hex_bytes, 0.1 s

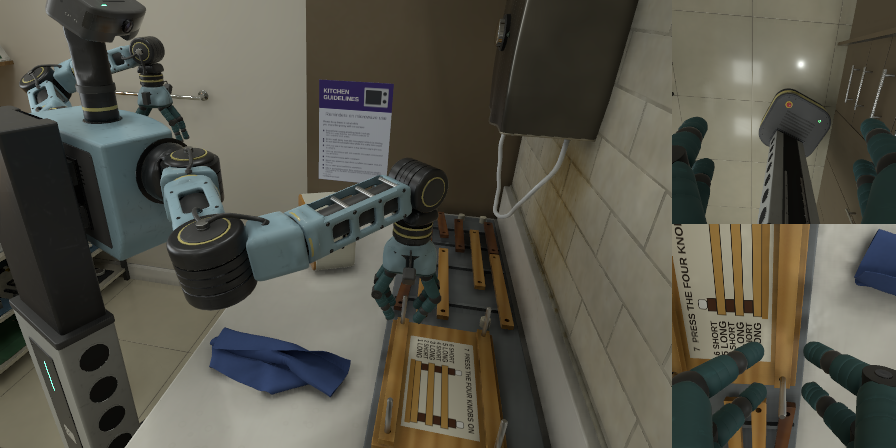R 125 455 607, 1 100 0, -99 1 16, 29, tips 19 -23 131, 19 23 131, -19 22 131, -19 -22 131. L -483 341 1221, 0 100 0, 99 0 -15, 112, tips 19 66 131, 19 -66 131, -19 -66 131, -19 66 131. Base. Camera 563, 1 45 90, 100 -2 0

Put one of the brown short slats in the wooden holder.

6D17F480E800800800BF5800800800800800800800800800800800800804802801800800800000800800800800800800800800800800800800800800800
